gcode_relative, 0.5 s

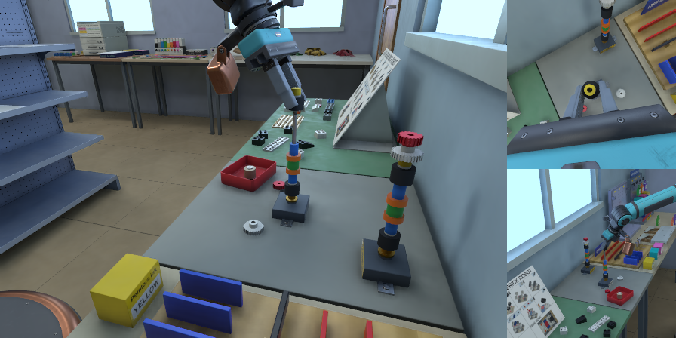R 644 408 233, 49 -14 -86, -28 -96 0, 28. Camera 725 -127 351, -26 87 -43, 96 28 -2

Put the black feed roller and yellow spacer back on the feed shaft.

G91 G1 X0.1 Y0.4 Z-48.9 A0.0 B0.0 C0.0 S24.4
